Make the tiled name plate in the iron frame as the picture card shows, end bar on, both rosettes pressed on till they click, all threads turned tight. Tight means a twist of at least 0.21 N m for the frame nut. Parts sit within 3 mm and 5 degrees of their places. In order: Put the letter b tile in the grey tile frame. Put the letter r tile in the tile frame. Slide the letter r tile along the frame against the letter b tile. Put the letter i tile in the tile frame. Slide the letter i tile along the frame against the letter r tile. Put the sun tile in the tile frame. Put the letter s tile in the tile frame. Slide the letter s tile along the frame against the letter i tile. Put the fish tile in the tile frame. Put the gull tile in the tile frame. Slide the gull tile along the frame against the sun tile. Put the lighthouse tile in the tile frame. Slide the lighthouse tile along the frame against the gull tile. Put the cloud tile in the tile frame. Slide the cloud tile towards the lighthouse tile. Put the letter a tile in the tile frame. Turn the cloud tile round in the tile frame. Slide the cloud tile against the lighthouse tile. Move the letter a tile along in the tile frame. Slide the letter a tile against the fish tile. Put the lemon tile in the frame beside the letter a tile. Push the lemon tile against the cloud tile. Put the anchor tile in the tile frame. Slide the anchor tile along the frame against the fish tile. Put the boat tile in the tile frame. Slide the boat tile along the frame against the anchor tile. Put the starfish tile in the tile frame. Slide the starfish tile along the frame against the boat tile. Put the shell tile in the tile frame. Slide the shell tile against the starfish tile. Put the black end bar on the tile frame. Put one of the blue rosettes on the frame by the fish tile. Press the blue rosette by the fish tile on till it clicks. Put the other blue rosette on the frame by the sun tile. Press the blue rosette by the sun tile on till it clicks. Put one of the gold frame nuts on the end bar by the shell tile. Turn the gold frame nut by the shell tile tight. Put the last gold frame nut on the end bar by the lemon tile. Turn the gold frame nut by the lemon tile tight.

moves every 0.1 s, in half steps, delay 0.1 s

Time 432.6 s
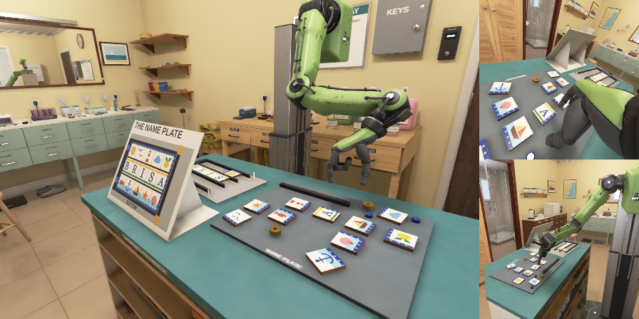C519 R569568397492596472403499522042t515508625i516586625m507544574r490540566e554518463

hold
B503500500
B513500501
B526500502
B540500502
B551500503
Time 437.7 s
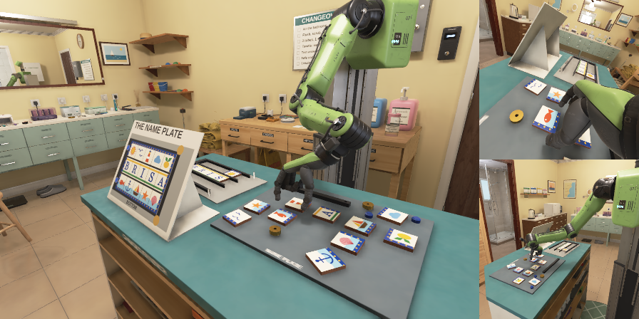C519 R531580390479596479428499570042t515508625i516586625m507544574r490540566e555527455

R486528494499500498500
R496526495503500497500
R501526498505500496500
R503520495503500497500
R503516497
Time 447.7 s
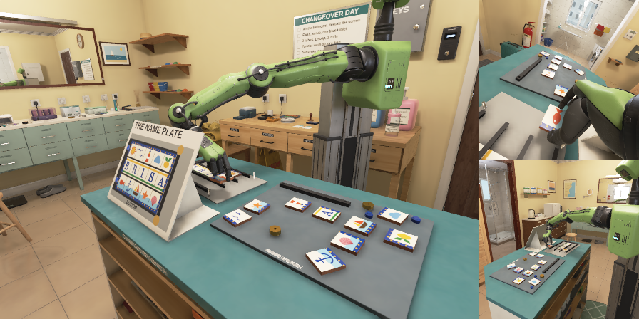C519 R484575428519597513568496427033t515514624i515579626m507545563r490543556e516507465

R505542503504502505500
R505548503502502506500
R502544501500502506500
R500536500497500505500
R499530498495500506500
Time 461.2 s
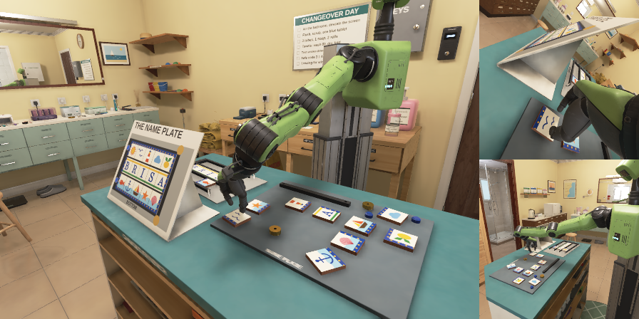C519 R496580390513598512438499579022t515521624i515572625m507543572r490540563e546526426

R512498490498502494500t500490500i500510499
R529492479495506489500t500489500i500511500
R541488471493508485500i500509500
R543488468493508485500
R531492478495504489500t500498500
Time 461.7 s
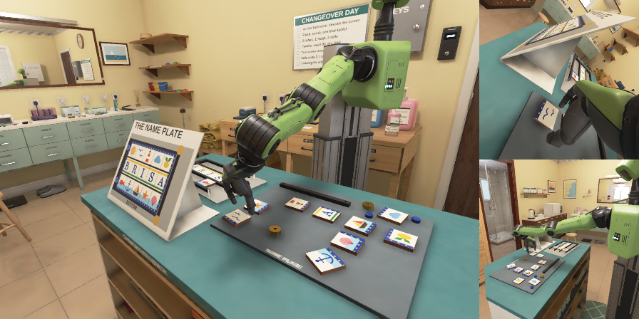C519 R501579386520598509441505581039t515510624i515585626m507543574r490540566e547522423

R514496490498502494500
hold
hold
hold
hold
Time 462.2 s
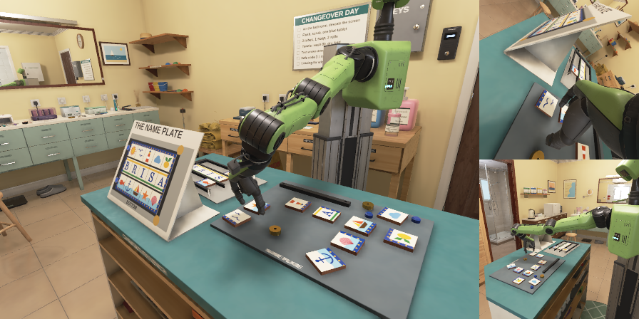C519 R505577383525597506443510582042t515507624i515586625m507543574r490540566e549520421

hold
hold
R501502498
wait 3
B500500502
B500500509
B500500523
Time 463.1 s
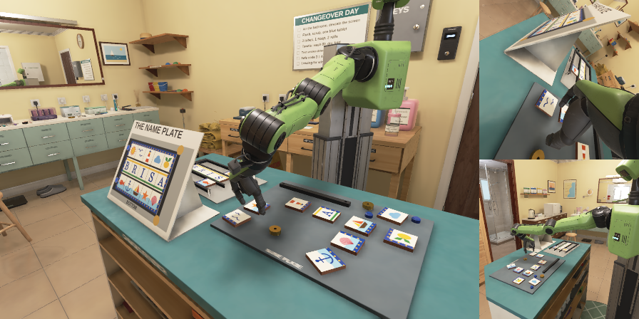C519 R506577383525597506443510582042t515507624i515586625m507543574r490540566e549520421

R503502497500500500500 B500500539
B500500552
R505502497 B500500562
B500500570
R502502498 B500500576
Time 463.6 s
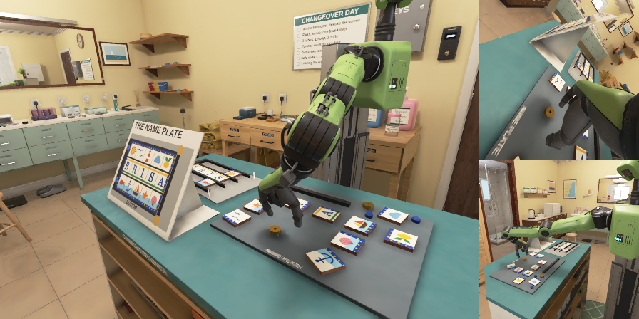C519 R526577366524597509432510573042t515507624i515586625m507543574r490540566e564520410

B500500578
B500500576
B500500571
B500500565
B500500555
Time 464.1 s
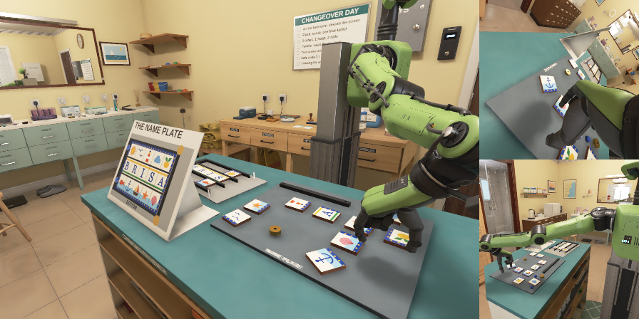C519 R571577343521597515415510552042t515507624i515586625m507543574r490540566e595520395

R498502500 B500500543
B500500529
R496502499 B500500514
R494502500 B494500502
B483500497
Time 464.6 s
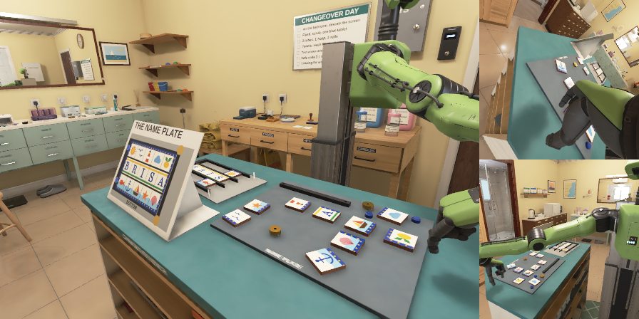C519 R596577336518597518409510540042t515507624i515586625m507543574r490540566e612520391

B476500496
B480500497
B491500495
B499500487
B501500473
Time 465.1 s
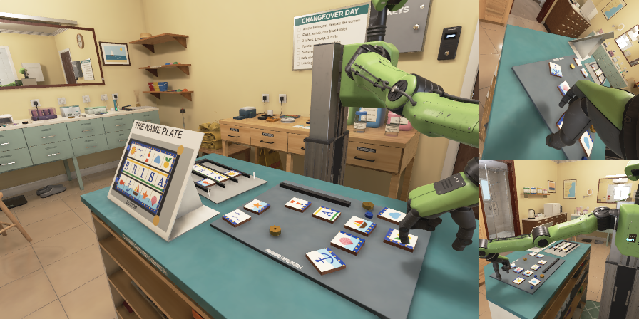C519 R586577342519597518409510541042t515507624i515586625m507543574r490540566e604520396

R499504498 B500500457
B500500444
R489498504 B500500433
B500500427
B500500424
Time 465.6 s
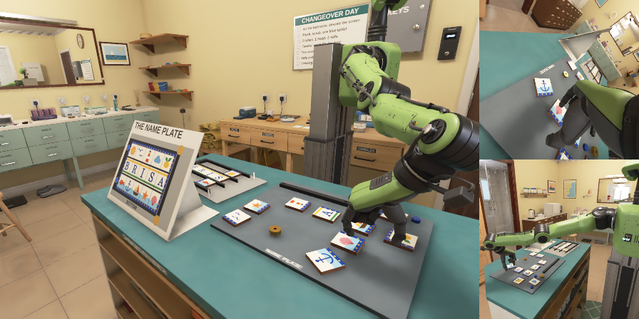C519 R558577351521597515417510555042t515507624i515586625m507543574r490540566e585520402

B500500424
B500500427
B500500435
B500500445
B500500458
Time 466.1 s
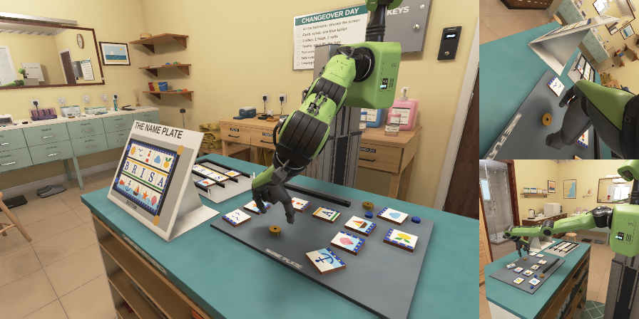C519 R516577374524597509434510574042t515507624i515586625m507543574r490540566e555519417

R503502497 B500500473
B500500488
R505502497
hold
hold
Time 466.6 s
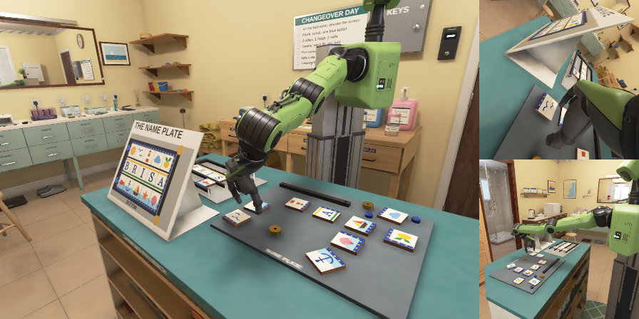C519 R504577384525597507441510580042t515507624i515586625m507543574r490540566e546519423

hold
hold
hold
hold
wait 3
R484516509502498508500
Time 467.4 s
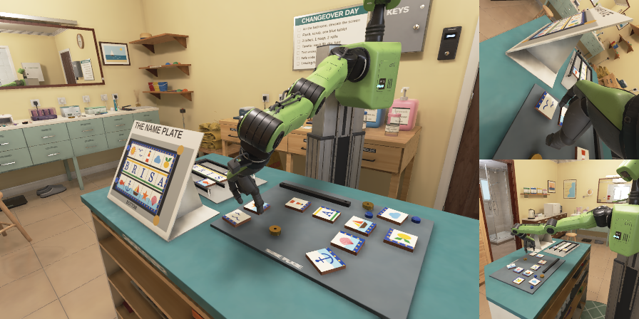C519 R504577384525597507440510580042t515507624i515586625m507543574r490540566e546520423

R466528520504494514500
R459536524505494517500
R464534520502494516500
R478534512501496510500
R493530504500498506500
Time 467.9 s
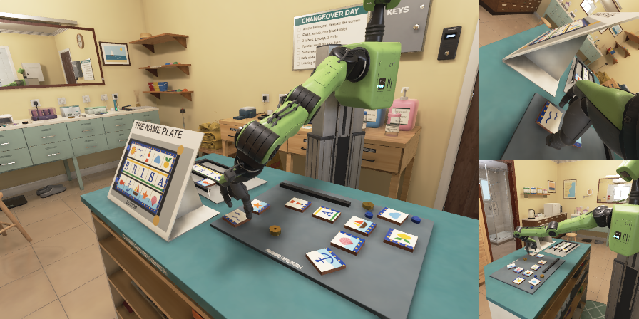C519 R497583388514598510437501578042t515507624i515586625m507543574r490540566e544525427

R500524500
R499518498
R499510498
hold
R499506498500500500500
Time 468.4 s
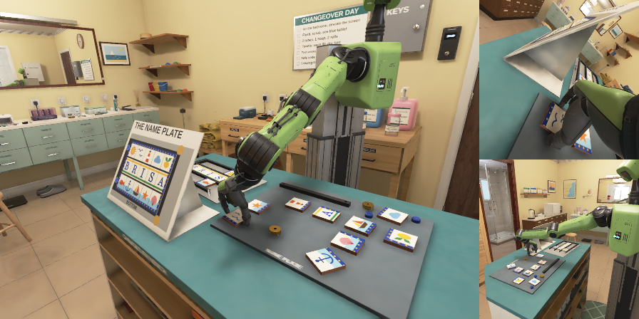C519 R496588389511599509436500577042t515507624i515586625m507543574r490540566e545527427

R499506498
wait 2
Rt500508500i500492500
Rt500502500i500498500
Rt501507500i501494500m500501498r500500498
Rt501507500i501493500m500500497r500500497
Rm500500497
Rm500500497r500500497
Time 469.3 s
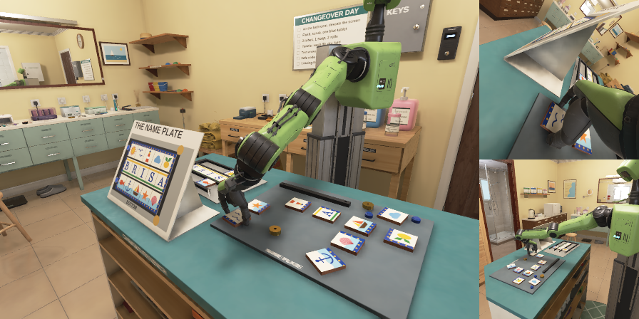C519 R496588389512599509436501577039t514510624i515585625m507544572r490540565e545527427

Rm500500497r500500497
Rm500500497
Rm500500497r500501497
hold
hold
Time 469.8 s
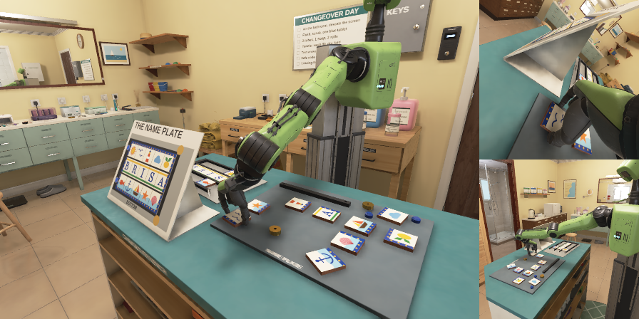C519 R496588389512599509436501577038t514512624i515585626m507543567r490541560e545527427

Rm500501499r500501499
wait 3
R500504500
hold
hold
R501504498
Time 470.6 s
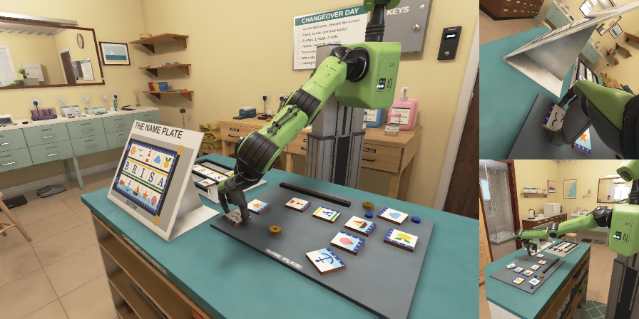C519 R496588389511599509436500577036t514513624i515584626m507544566r490542558e545527427

Ri500494500
R501502498
R501490498
R501476498502500499500
R498466501502502499500t500508499i500491499m500500499r500500499
R499466502502502499500t500509499m500500498
R500478500r500501498
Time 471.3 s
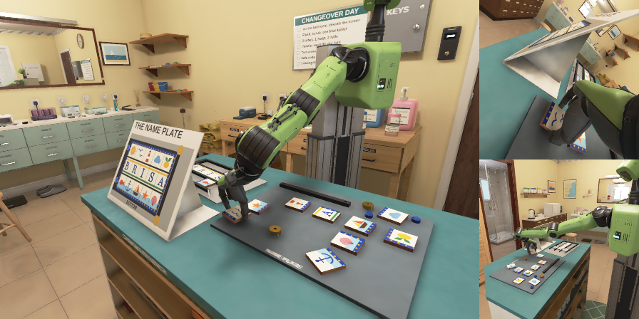C519 R496583389512599510436499577033t515514624i515581626m507544566r490542558e544527428

Rt501509499i501491499m500500498
hold
Rm500501499
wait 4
R500496500
R500486500e498484501
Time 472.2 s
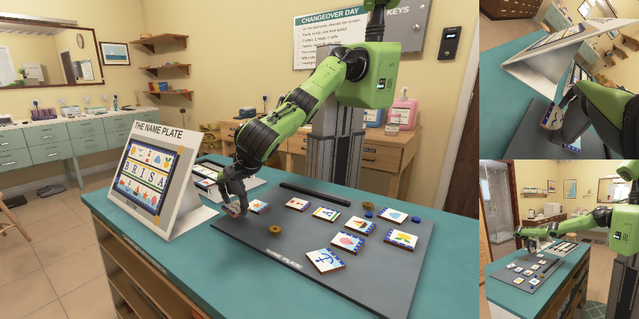C519 R496581389512599511437499577033t515515624i515580625m507545563r490543556e543526428

R500474500e498470501
R500464500e498460501
R502456501e497458503
R500450500t499509499r500500499e497454503
R500452500e497454503
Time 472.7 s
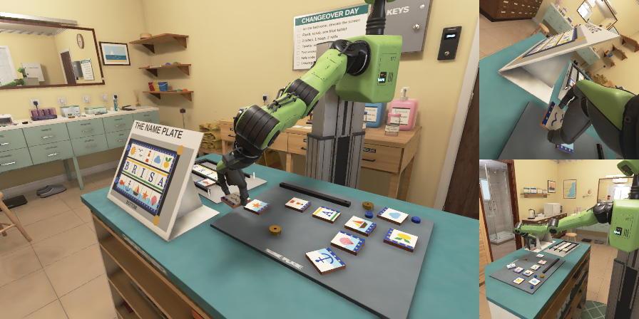C519 R496573389512599511437499577033t515515624i515580625m507545563r490543556e543519428

R500456500e496456501
R500462500e498458501
R500460500e498458501
R501462502e498458501
R501460502e499456502
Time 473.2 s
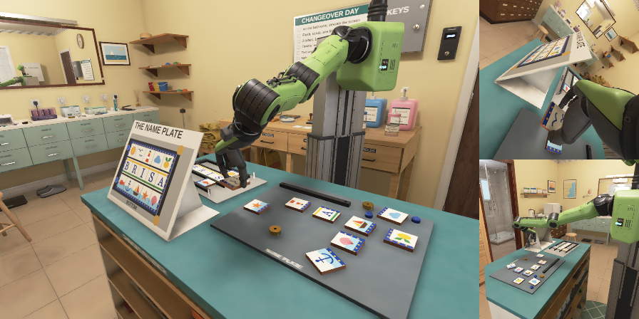C519 R496561389512599511437499577033t514515624i515580625m507545563r490543555e543508428

R501458502e498456501
R500458500e498456501
R500462500e498458501
R500462500e498458501
R502462499e498458501
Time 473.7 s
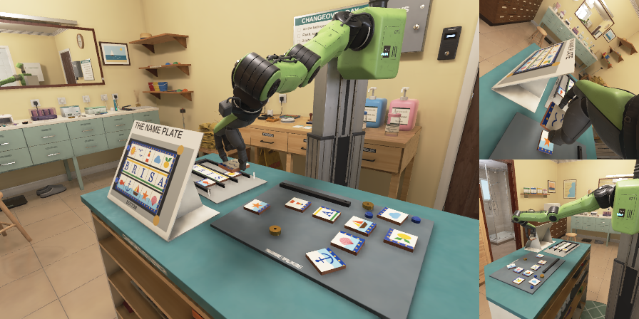C519 R496550389512599511437499577033t514515624i515580625m507545563r490543555e543497428

R502460499e498456501
R500458500e498456501
R501460502e498458501
R500460500e498458501
R500462500e498458501
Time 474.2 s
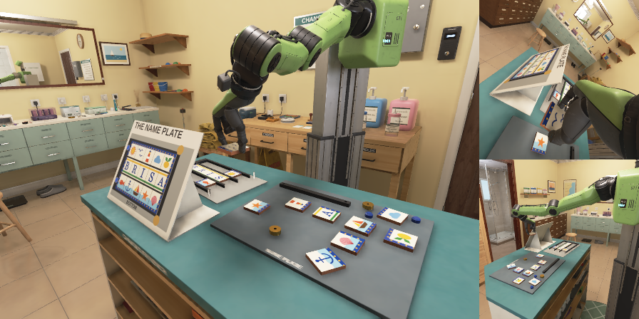C519 R496539389512599511437499577033t514515624i515580625m507545563r490543555e543486428

R500462500e498458501
R501464502t502509499e498458501
R501470502e500458500
R502480499e500468500
hold
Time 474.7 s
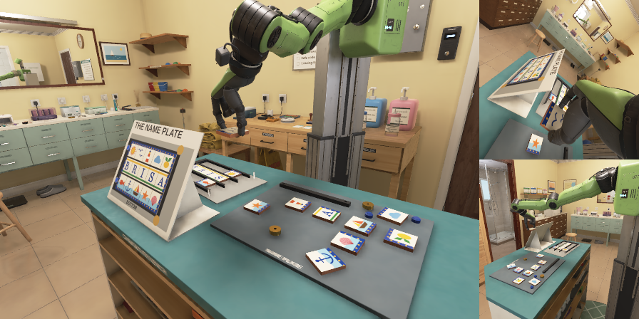C519 R496530389512599511437499578033t515515624i515580625m507545563r490543555e543476428

hold
hold
hold
hold
R494508493497492503500t499509499
